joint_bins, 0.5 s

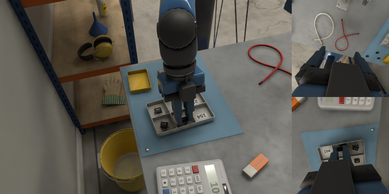R joints 25 34 53 5 -74 -23, 628 -453 25, 24 -1 -97, -6 -100 0, 17. L joints -34 40 74 0 -114 34, 554 -98 197, 0 0 -100, 0 -100 0, 94. Torso joints 766. Camera 953 -629 528, -63 17 -76, 34 94 -8

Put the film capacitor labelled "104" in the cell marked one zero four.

133 103 185 129 96 126 36 128 128 128 128 128 128 255 128
